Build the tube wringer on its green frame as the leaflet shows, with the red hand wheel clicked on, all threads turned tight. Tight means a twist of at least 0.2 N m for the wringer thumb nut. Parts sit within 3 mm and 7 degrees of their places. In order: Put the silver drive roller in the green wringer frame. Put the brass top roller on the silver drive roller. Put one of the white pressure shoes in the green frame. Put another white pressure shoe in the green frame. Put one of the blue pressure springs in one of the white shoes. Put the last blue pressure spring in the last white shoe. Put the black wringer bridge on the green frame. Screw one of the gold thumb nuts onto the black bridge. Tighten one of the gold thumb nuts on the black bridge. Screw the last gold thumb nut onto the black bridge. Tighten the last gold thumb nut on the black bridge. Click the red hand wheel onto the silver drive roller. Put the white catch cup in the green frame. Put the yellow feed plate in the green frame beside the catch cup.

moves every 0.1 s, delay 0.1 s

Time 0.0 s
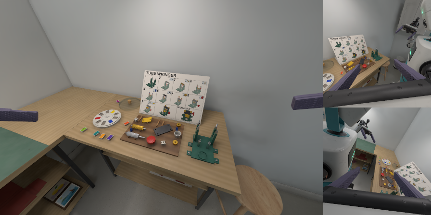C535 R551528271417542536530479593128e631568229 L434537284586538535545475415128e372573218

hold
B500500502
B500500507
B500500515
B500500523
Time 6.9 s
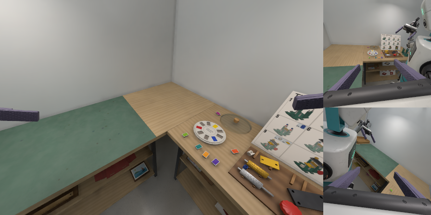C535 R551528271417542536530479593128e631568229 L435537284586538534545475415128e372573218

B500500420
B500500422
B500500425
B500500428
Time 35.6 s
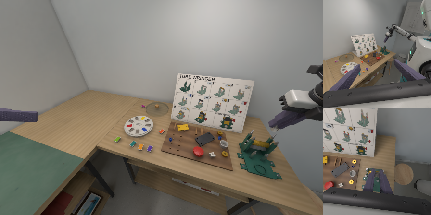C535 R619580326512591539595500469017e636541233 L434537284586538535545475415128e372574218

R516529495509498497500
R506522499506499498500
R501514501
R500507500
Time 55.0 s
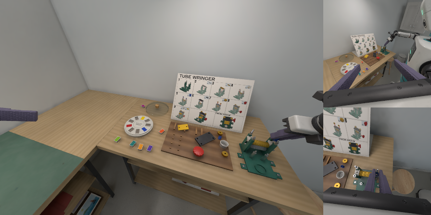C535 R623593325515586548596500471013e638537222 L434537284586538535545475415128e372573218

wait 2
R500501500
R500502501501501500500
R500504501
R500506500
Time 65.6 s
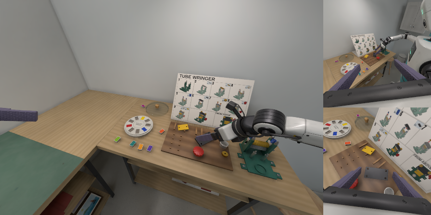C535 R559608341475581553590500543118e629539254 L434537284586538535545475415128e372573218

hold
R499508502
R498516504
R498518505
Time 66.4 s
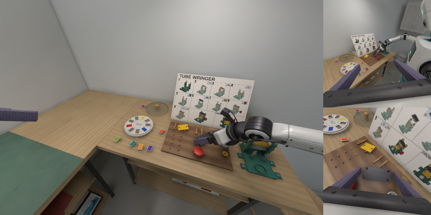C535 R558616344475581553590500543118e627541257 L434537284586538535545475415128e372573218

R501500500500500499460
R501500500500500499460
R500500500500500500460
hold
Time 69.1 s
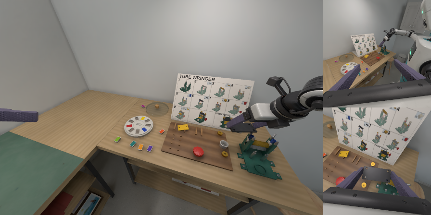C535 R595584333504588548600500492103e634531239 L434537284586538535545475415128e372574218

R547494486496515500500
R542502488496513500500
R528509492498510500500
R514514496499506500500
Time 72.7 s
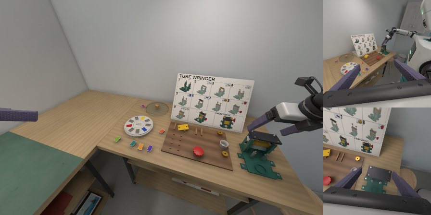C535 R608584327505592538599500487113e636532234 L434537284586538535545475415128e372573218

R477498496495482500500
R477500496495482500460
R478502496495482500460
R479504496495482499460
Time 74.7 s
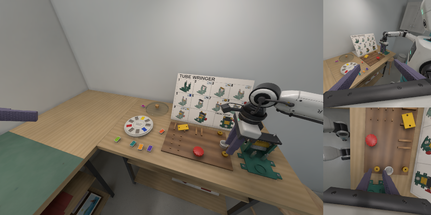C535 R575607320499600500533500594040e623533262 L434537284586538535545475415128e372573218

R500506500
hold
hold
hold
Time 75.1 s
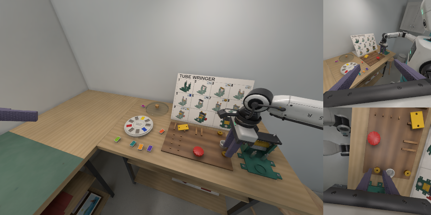C535 R575610320500600500529500596040e623534263 L434537284586538535545475415128e372573218

R500507500
R500515500e500501500
R501517500e499504502
R500514501e499505502
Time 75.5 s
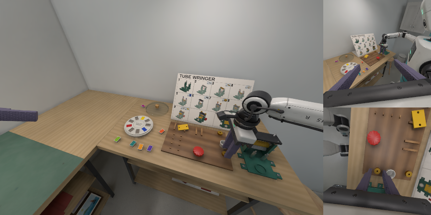C535 R575614320500600500530500596040e622535263 L434537284586538535545475415128e372573218

R500509500
hold
hold
R500500500501501500460
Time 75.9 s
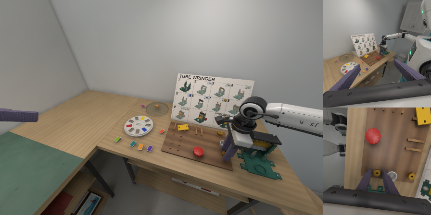C535 R575617320500600500530500596040e622536263 L434537284586538535545475415128e372574218

hold
R500500500500500500500
hold
hold
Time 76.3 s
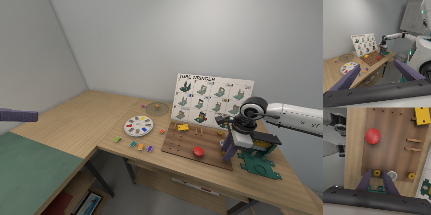C535 R575617320500600501530500595036e622536263 L434537284586538535545475415128e372574218

hold
hold
hold
R500492500
R502482500500498500500
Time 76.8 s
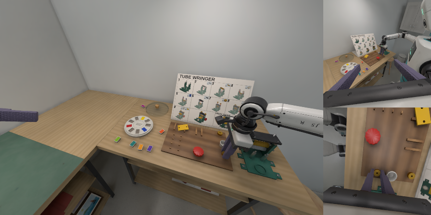C535 R575617320500600500530500595023e622536263 L434537284586538535545475415128e372574218

R507471501500493500500
R514465502499487500500
R523463503499484500500
R529463504500483500500
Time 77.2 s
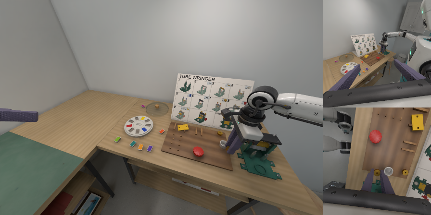C535 R579604321500600500516500599023e625531260 L434537284586538535545475415128e372574218

R534466505500482500500
R538470505500482499500
R540474506500482499500
R542476507500482499500
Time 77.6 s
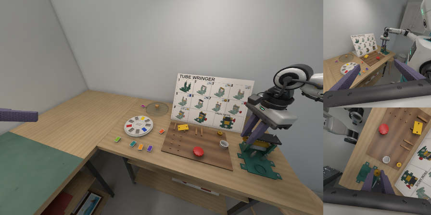C535 R594590323499600500490500599023e627528254 L434537284586538535545475415128e372574218

R544480506500482500500e502492494
R545484506500482500500
R543492506500483499500
R539501506500485499500
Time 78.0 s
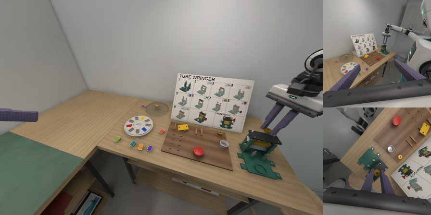C535 R614581325499600500463499593023e628526252 L434537284586538535545475415128e372574218

R527509504500489499500
R513513502500494499500
R504511501500497499500
R501506501
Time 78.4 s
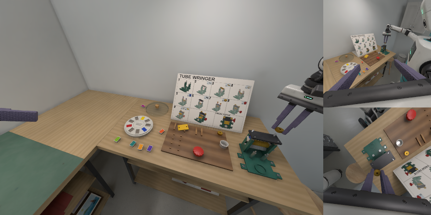C535 R623585327499600499451500587023e628528253 L434537284586538535545475415128e372573218

R500503500
hold
hold
hold
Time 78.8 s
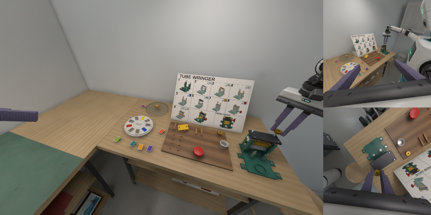C535 R623587327500600500450500587023e628528253 L434537284586538535545475415128e372573218

R500501500501500500500
R500503500
R500504500
R500504501
R500504501
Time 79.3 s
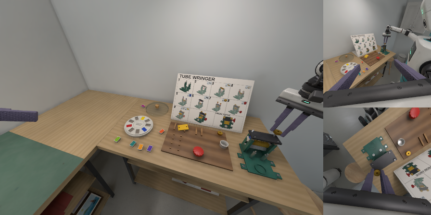C535 R623588327500600500450499587023e629529252 L434537284586538535545475415128e372573218

R500504500
R500504500
R500504500
hold
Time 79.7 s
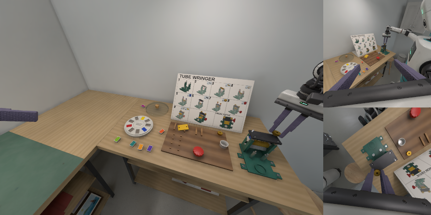C535 R623590327500600500450500587023e629530252 L434537284586538535545475415128e372573218

hold
hold
R500501500500522500500
R500501500500544500500
R500501500500552500500
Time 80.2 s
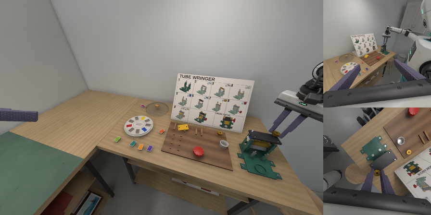C535 R623590327500600500471500596023e629530252 L434537284586538535545475415128e372574218

R500501500500552500500e500497499
R500501500500552500500
R500501500500552500500
R500501500500552500500
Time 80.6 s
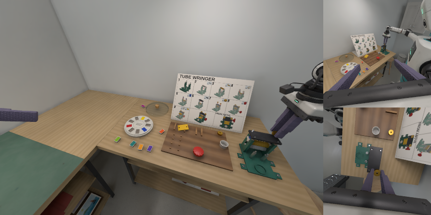C535 R623590327500600500548499588023e629529252 L434537284586538535545475415128e372574218

R500501500500553500500
R500501500500553500500
R500501499500552500500e500497499
R500501499500552501500
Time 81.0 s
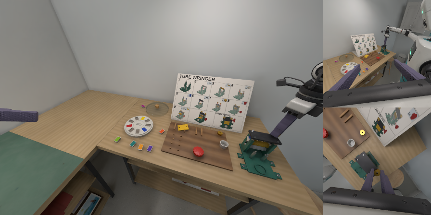C535 R624590327500600500596500528023e629529252 L434537284586538535545475415128e372574218

R500501499500552501500
R499501499500552500500
R499501499500552500500
R499501499500552501500e500497499
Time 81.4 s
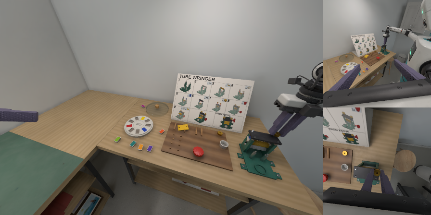C535 R624590327501600501587500451023e629529252 L434537284586538535545475415128e372574218

R499501499500552501500
R499501500500553501500
R499501500500553501500
R499501500500552501500
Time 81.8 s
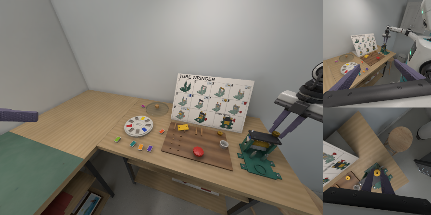C535 R624590327500600500526500404023e629528252 L434537284586538535545475415128e372574218

R499501500500552500500
R499501500500552500500e500498498
R499501500501552501500
R499501500501552501500
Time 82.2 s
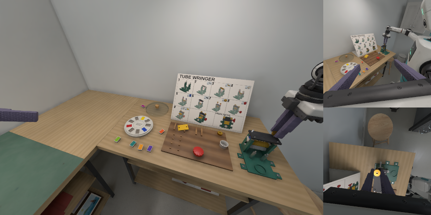C535 R624590327501600500450501413023e629527252 L434537284586538535545475415128e372574218

R499501500500550501512
R499501501500536500500
R499501501500520500500e499496500
R500500500500509500500
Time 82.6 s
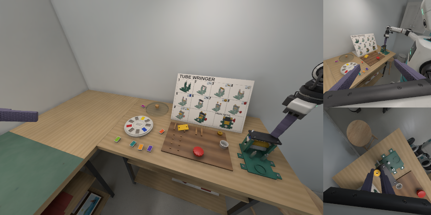C535 R623590327501600501409501459035e629527252 L434537284586538535545475415128e372574218

hold
hold
hold
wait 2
R500500500500478500500
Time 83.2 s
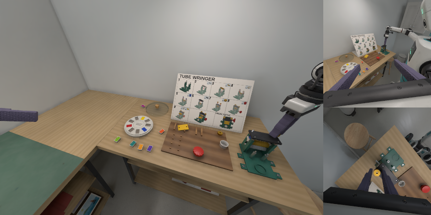C535 R623590327501600501407501463035e629526252 L434537284586538535545475415128e372573218

R500500500500456500500
R500500500500448500500
R500500500500448500500
R500500500500448500500
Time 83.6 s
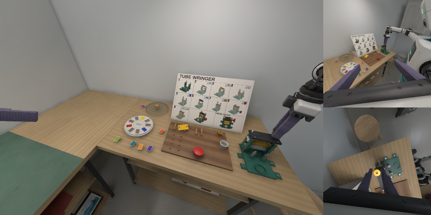C535 R623590327500600501446501416035e629528251 L434537284586538535545475415128e372574218

R500500500500447500500
R500500500500447499500e499497502
R500501500500448499500
R500500501500448500500
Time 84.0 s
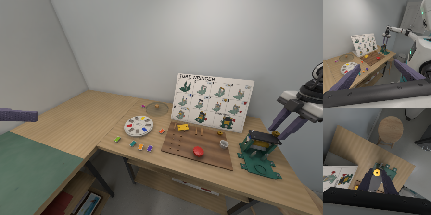C535 R623590327500600500522500403035e629527252 L434537284586538535545475415128e372573218

R500500500500448500500
R500500500500447500500
R500500500500447500500
R500500500500448500500
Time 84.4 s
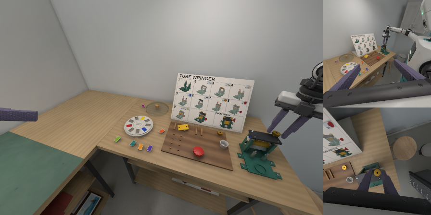C535 R624590327500600500585500448035e629528252 L434537284586538535545475415128e372573218

R500500500500448500500
R500500500500448500500e500498499
R500500500500448500500
R500500500501447500500
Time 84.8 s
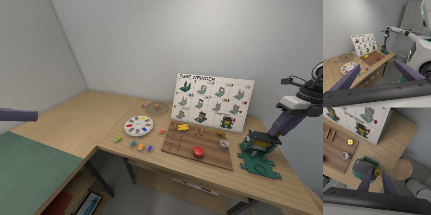C535 R624590327500600500597500524035e629529252 L434537284586538535545475415128e372574218

R500500500500447500500
R500500500500448500500
R500500501500448500500
R500500500500447499500e500499499
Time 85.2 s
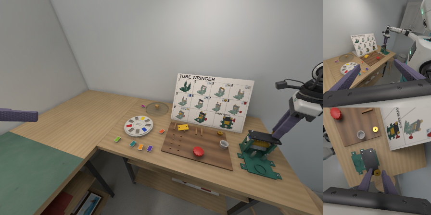C535 R623590327500600501551500586035e629530252 L434537284586538535545475415128e372574218

R500500500500447499500
R500500500500448500500
R500501500500448500500
R500500500500448500500
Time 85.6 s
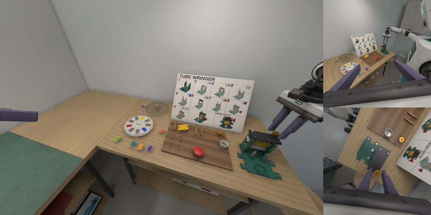C535 R623590327500600501474499597035e629530252 L434537284586538535545475415128e372574218

R500499500500448500500e500499499
R500500500500447499500
R500500500500452499465
R500501500499474500500
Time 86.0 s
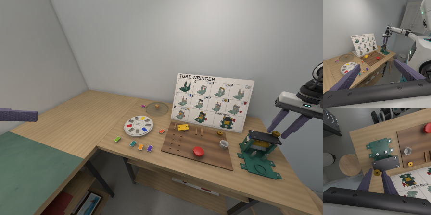C535 R623590327500600501413500550035e629530252 L434537284586538535545475415128e372573218

R500501499499500500500
R500501500500526500500
R500500500500545500500
R500500500500553500500e500497498
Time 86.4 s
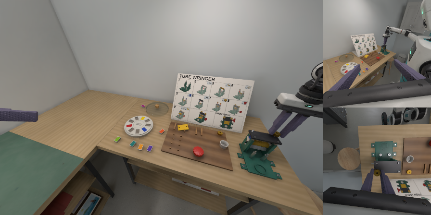C535 R624590327500600500420500560024e629530252 L434537284586538535545475415128e372574218

R500500500500555500500
R500500500500555500500
R500500500501555500500
R500500500501555500500
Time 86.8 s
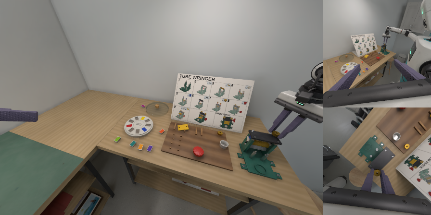C535 R624590327500600500490500600024e629530252 L434537284586538535545475415128e372574218

R500500500500555501500e500497498
R500500500500555501500
R500500500500555500500
R499500500500554500500
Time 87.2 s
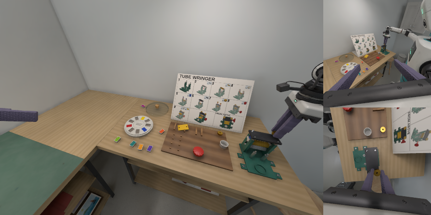C535 R624590327500600500567500574024e629529252 L434537284586538535545475415128e372574218

R499500500500554500500
R499500500500555500500
R500500500500555500500e500497498
R500500500500555500500
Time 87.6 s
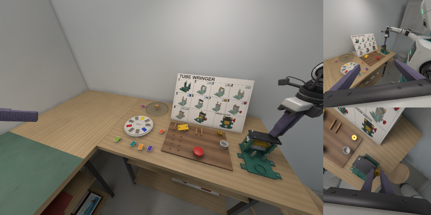C535 R624590327500600500600500501023e629529252 L434537284586538535545475415128e372574218

R500500500500555500500
R499500500500555500500
R499500500500554500500
R500500500500554500500e500497498
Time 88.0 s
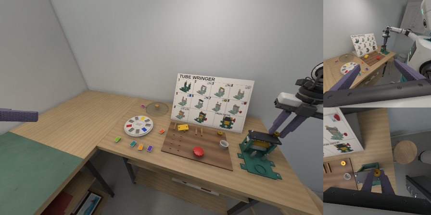C535 R624590327500600500568500427023e629529252 L434537284586538535545475415128e372574218

R500500500500555500500
R500500500500555500500
R500500500501555500500
R500500500501555500500
